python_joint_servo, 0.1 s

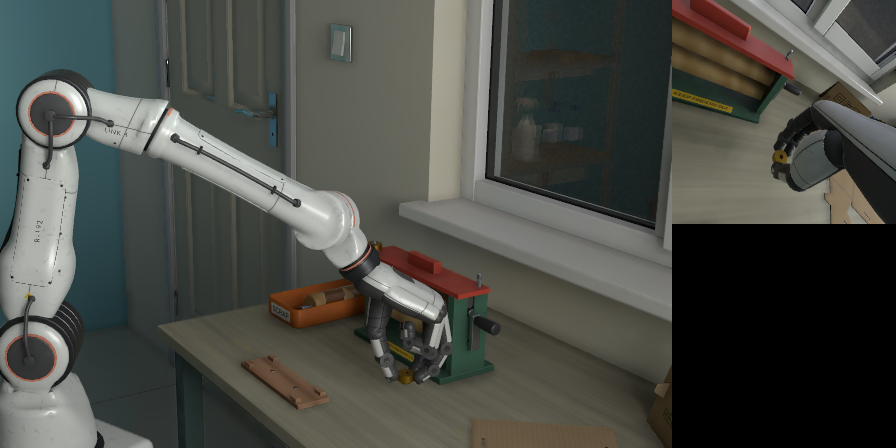R joints 50 2 117 1 28 -19, 442 -410 826, 0 0 -100, 71 -70 0, 19, tips 21 45 176, 34 84 178, 9 86 178, -14 58 84, -30 58 76. Torso joints 312. Base. Camera -838 -1187 1485, 78 56 -27, 58 -81 1
arm.servo_j([0.881, 0.034, 2.049, 0.022, 0.483, -0.339])
arm.gripper.move(0.019)
arm.move_thumb(0.021, 0.045, 0.176)
arm.move_index(0.034, 0.084, 0.178)
arm.move_middle(0.009, 0.086, 0.178)
arm.move_ring(-0.014, 0.058, 0.084)
arm.move_little(-0.030, 0.058, 0.076)
torso.move(0.312)
base.move(0.000, 0.000, 0.000)

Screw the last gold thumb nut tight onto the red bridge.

arm.servo_j([0.877, 0.060, 1.904, 0.089, 0.647, -0.570])
arm.gripper.move(0.004)
arm.move_thumb(0.025, 0.073, 0.166)
arm.move_index(0.032, 0.071, 0.174)
arm.move_middle(0.008, 0.072, 0.172)
arm.move_ring(-0.015, 0.059, 0.080)
arm.move_little(-0.030, 0.059, 0.073)
